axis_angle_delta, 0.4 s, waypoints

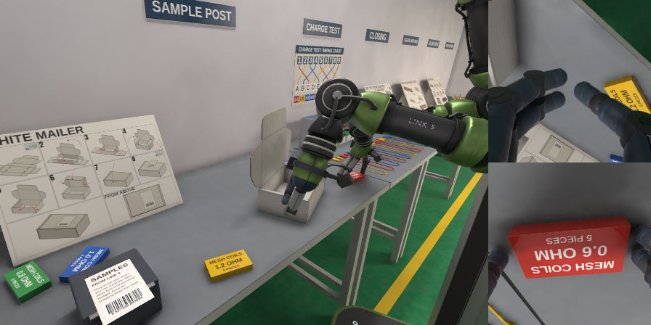R 260 -274 18, 15 -9 -98, 50 87 0, 113, tips 0 -66 145, 12 64 146, -12 64 147. L 357 244 134, 34 -23 -91, -12 95 -29, 7, tips 0 13 145, 12 -11 146, -12 -11 146. Base. Camera 223 740 432, 41 -83 -37, -89 -45 0

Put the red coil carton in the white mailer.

right position: 0.0 0.0 0.0; rotation: -0.78 0.63 0.04 0.1; gripper: 8.8; thumb: 0.0 1.3 0.0; index: 0.0 -1.3 0.0; middle: 0.0 -1.3 0.0
left position: 0.0 0.0 0.0; gripper: 0.6; thumb: 0.0 0.0 0.0; index: 0.0 0.0 0.0; middle: 0.0 0.0 0.0
base: 0.0 0.0 0.0
